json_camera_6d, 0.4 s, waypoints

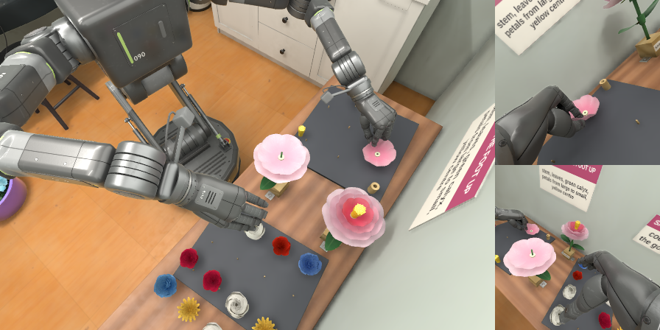R -22 62 558, 19 15 97, 90 37 -23, 96, tips 15 -12 123, 21 106 124, 4 106 125, -13 107 122, -28 104 102. L 366 -66 792, 26 69 68, -53 -49 70, 0, tips 15 -37 125, 17 -50 125, 7 -44 69, -10 -40 61, -21 -40 56. Base. Camera 747, -5 -46 -89
{"right": {"position": [-0.022, 0.062, 0.558], "rotation": [0.390, -0.919, 0.065, 0.901, 0.366, -0.232], "gripper": 0.096, "thumb": [0.015, -0.012, 0.123], "index": [0.021, 0.106, 0.124], "middle": [0.004, 0.106, 0.125], "ring": [-0.013, 0.107, 0.122], "little": [-0.028, 0.104, 0.102]}, "left": {"position": [0.366, -0.066, 0.792], "rotation": [-0.809, 0.540, -0.233, -0.526, -0.486, 0.698], "gripper": 0.000, "thumb": [0.015, -0.037, 0.125], "index": [0.017, -0.050, 0.125], "middle": [0.007, -0.044, 0.069], "ring": [-0.010, -0.040, 0.061], "little": [-0.021, -0.040, 0.056]}, "base": [0.000, 0.000, 0.000]}

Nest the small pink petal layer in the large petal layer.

{"right": {"position": [-0.022, 0.062, 0.558], "rotation": [0.390, -0.919, 0.065, 0.901, 0.366, -0.232], "gripper": 0.096, "thumb": [0.015, -0.012, 0.123], "index": [0.021, 0.106, 0.124], "middle": [0.004, 0.106, 0.125], "ring": [-0.013, 0.107, 0.122], "little": [-0.028, 0.104, 0.102]}, "left": {"position": [0.313, -0.088, 0.723], "rotation": [-0.804, 0.533, -0.263, -0.514, -0.403, 0.757], "gripper": 0.000, "thumb": [0.016, -0.043, 0.123], "index": [0.017, -0.047, 0.124], "middle": [0.007, -0.044, 0.069], "ring": [-0.010, -0.041, 0.060], "little": [-0.021, -0.041, 0.055]}, "base": [0.000, 0.000, 0.000]}
